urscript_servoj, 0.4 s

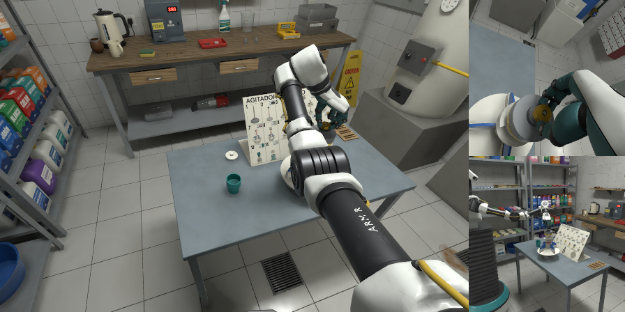R joints 66 17 42 -31 -110 88, 558 -495 307, 1 0 -100, -41 -91 -1, 20, tips 12 29 124, 24 65 125, 6 63 124, -10 43 56, -22 41 51. Torso joints 348. Base. Head -18 42. Camera 87 -29 733, 68 -23 -70, -31 -95 1
servoj([1.1530, 0.2936, 0.7359, -0.5426, -1.9192, 1.5436])
rq_move(203)
set_thumb([0.012, 0.029, 0.124])
set_index([0.024, 0.065, 0.125])
set_middle([0.006, 0.063, 0.124])
set_ring([-0.010, 0.043, 0.056])
set_little([-0.022, 0.041, 0.051])
set_torso([0.348])
set_base([0.000, 0.000, 0.0000])
set_head([-0.3131, 0.7340])

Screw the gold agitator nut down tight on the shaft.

servoj([1.2790, 0.2840, 0.4885, -0.5529, -1.9048, 1.7299])
rq_move(241)
set_thumb([0.022, 0.049, 0.117])
set_index([0.022, 0.056, 0.122])
set_middle([0.006, 0.056, 0.122])
set_little([-0.021, 0.041, 0.052])
set_base([0.000, 0.000, -0.0001])
